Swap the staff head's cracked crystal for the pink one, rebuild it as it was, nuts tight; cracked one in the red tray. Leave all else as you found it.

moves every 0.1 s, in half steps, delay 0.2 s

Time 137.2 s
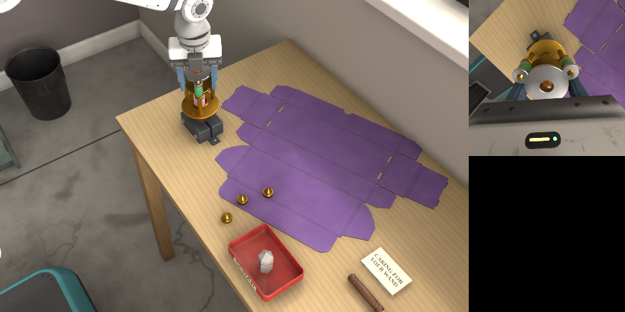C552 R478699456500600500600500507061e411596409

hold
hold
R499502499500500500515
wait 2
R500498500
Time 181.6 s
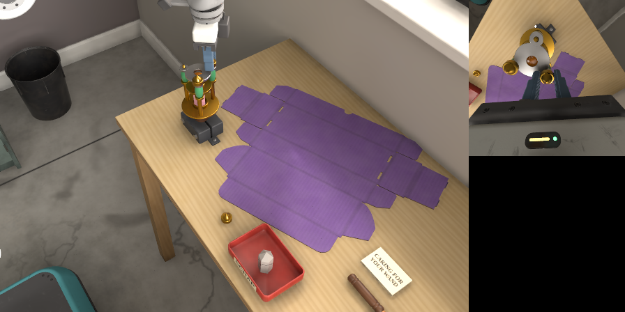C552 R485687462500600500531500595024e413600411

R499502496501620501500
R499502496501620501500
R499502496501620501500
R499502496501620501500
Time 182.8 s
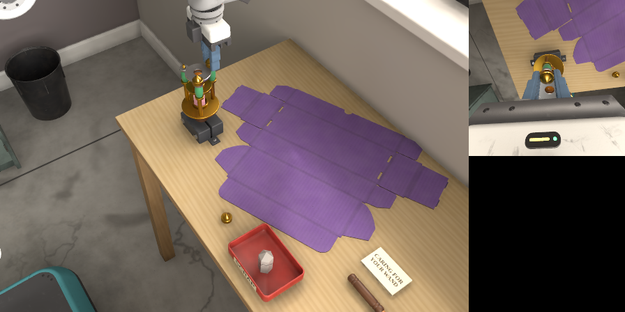C552 R486687462501600500541499409024e413600411

R494502497503620503500
R494502497501620501500
R494502497501620501500
R496502499503620503500
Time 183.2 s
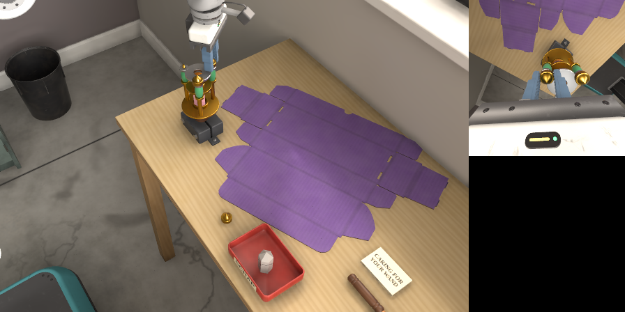C552 R486687462501600500451500413024e413600411

R496502499503620503500
R496502499501620501500
R496502499501618501500
R496502499501618501500
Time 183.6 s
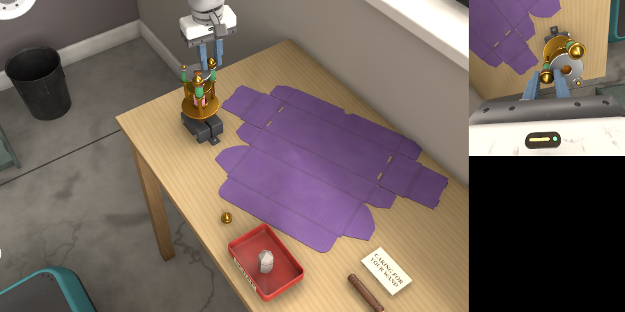C552 R486687462501600500405501468024e413600411

R496502499501620501500
R496502499501612501500
R497502500501574501500
R499502499501532501500
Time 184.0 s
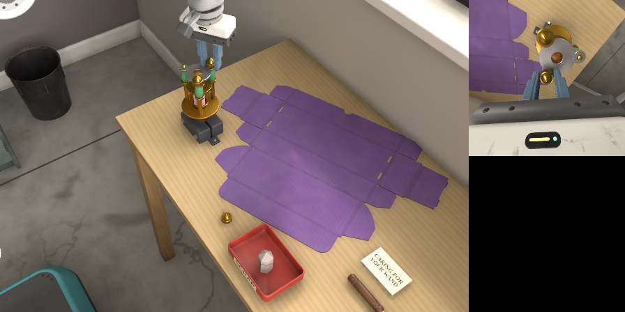C552 R485687462501600500412501548024e413600411

hold
hold
R499502499499454501514
R499500499499408501508
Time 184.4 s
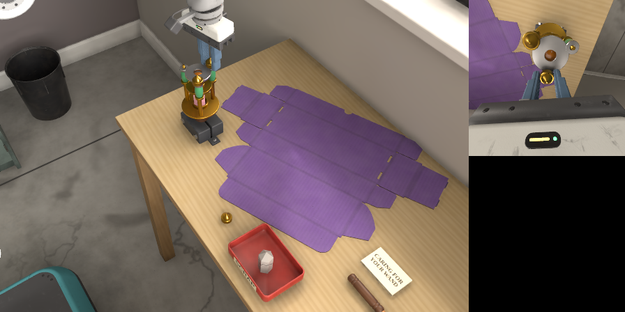C552 R485687462501600500425501567024e413600411

R499500499500382500500
R499498499500382500500
R500498500500382500500
R500498500500382500500
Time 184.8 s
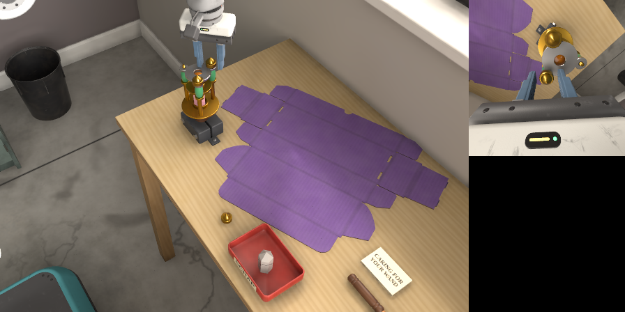C552 R485688462500600500401500511032e413600411

R500500500499382499500
R499498499499382499500
R499500501499380499500
R500500500500380500500
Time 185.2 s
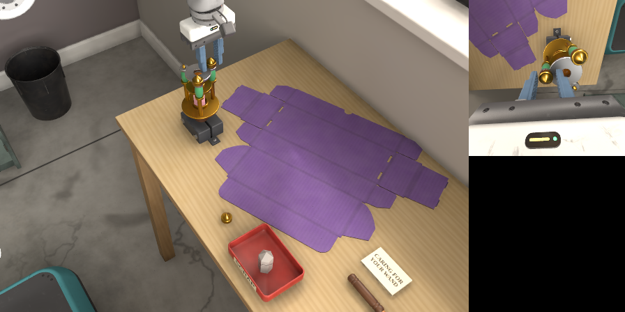C552 R485687462500600500425500434032e413600411

R500500500500382500500
R500498500499382499500
R500500500499382499500
R500500500499382499500
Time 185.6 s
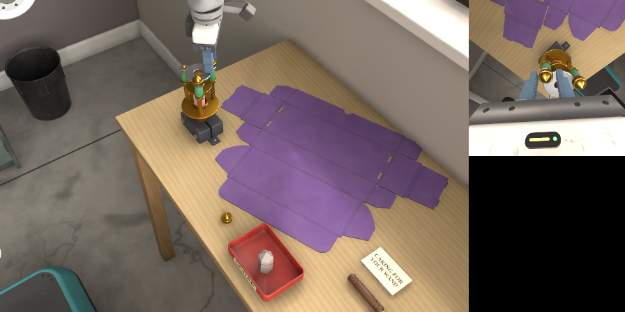C552 R485687462500600501498501400032e413600411

R499500499499382499500
R499498499499382499500
R500498500499382499500
R500500500497382500500
